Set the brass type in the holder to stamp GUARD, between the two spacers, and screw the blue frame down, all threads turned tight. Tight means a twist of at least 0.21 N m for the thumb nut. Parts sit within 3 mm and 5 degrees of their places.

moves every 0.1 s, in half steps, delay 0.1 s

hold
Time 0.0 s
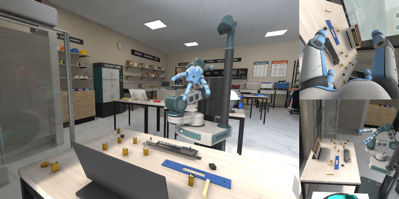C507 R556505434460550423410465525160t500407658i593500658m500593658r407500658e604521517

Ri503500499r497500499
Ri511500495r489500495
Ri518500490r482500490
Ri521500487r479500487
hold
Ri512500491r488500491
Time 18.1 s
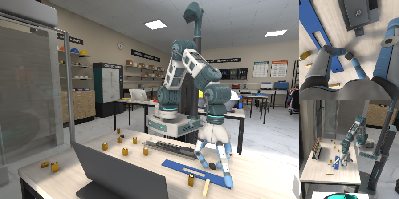C507 R561578374500600499600500493027t500477657i624500638m500523657r376500638e542464425

Rt500504500m500495500
Rt500504500m500496500
Rt500501499m500498499
Rt500503498i498500502m500494497r502500502
Rt500506497i493500506m500489495r507500506
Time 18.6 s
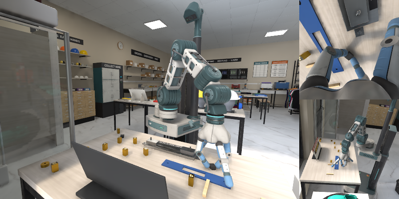C507 R561578374500600499600500493018t500481657i624500638m500518657r376500638e542464425

Rt500507497m500488495
Ri493500505m500490495r507500505
Rt500507497i493500505r507500505
Ri493500505r507500505
Ri493500505r507500505
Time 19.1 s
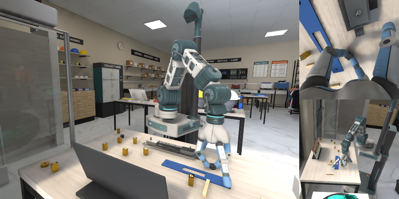C507 R561578374500600499600500493015t500482656i614500646m500516657r386500646e542464425

Ri493500505r507500505
Rt500506498i505500496r495500496
Ri505500496m500490495r495500496
hold
Ri505500496r495500496
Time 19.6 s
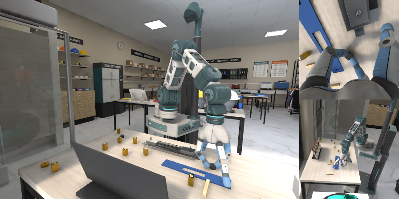C507 R561578374500600499600500493015t500482657i613500646m500516657r387500646e542464425

Ri505500496r495500496
Ri505500496r495500496
Ri505500496r495500496
hold
hold
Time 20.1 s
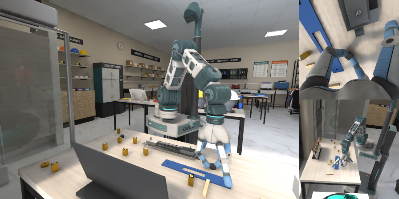C507 R561578374500600499600500493015t500482657i620500641m500516657r380500641e542464425

hold
Rt500503499i502500498m500495498r498500498
Rt500501500i499500500m500501500r501500500
Rt500498500i499500501m500502500r501500501
Rt500496500m500504500
Rt500493500i501500500m500506500r499500500
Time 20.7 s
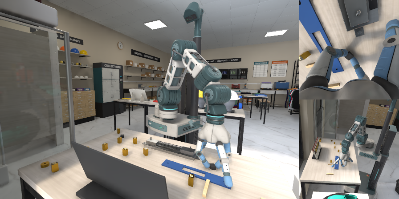C507 R561578374500600499600500493019t500481657i621500640m500519657r379500640e542464425

Ri502500499m500506500r498500499
Rt500497500i502500498r498500498
Ri502500498r498500498
hold
hold
R500488500
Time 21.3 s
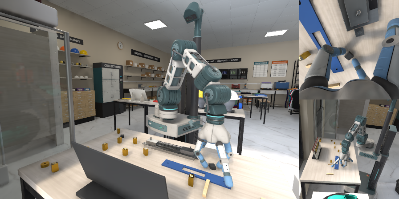C507 R561578374500600499600500493031t500475657i623500638m500525657r377500639e542464425

R500472500
R499452502
R499444502
R500472500
R500506500
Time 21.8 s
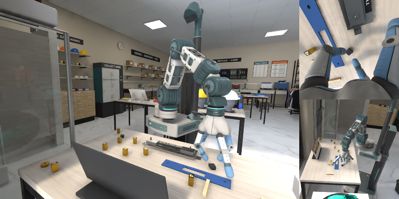C507 R561569374500600499600500493031t500475657i623500638m500525657r377500638e540461429

R500516500
hold
hold
hold
hold
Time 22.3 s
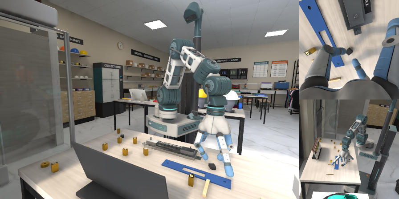C507 R561570374500600499600500493031t500475657i623500638m500525657r377500638e541462429

hold
R500500500
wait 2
R498506499
R498516499
R498526499
R499532502501498498500
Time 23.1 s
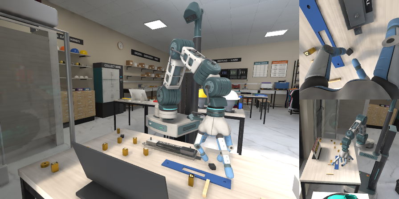C507 R561572374500600499600500493031t500475657i623500638m500525657r377500638e541462428

R499530502
R500520500
R500510500
hold
hold
